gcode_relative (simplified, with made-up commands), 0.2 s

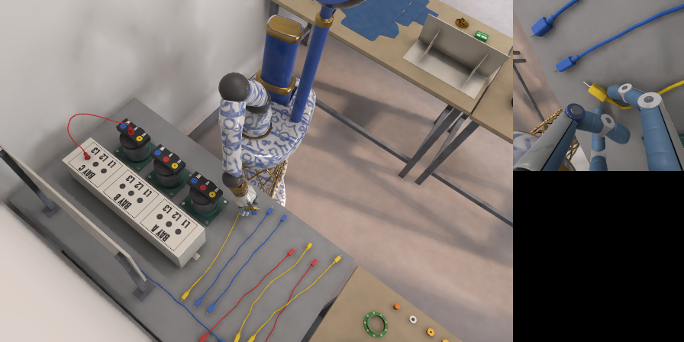R 378 146 28, -14 31 -94, 37 -87 -34, 33, tips 0 28 102, 19 11 147, -20 11 146. Base. Camera 1003 319 1488, -47 -13 -87, -42 91 8

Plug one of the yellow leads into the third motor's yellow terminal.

G91 G1 X-1.4 Y1.9 Z-8.0 A0.0 B0.0 C0.0 S32.5
